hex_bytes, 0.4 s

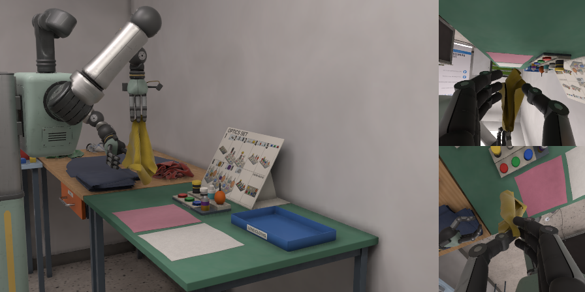R -312 216 1933, 0 100 0, 18 0 -98, 0, tips 0 -2 140, 23 11 147, 0 14 149, -23 11 146. L -408 425 2098, 46 42 -78, 86 -1 50, 34, tips 0 27 145, 23 -25 147, 0 -25 146, -23 -25 147. Base. Camera 566, 0 17 99, 100 0 0

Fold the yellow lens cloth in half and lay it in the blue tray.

800800800800800800FFF800800800800800800800800800800800800800800800800800800BAD800800800800800800800800800800800800800800800
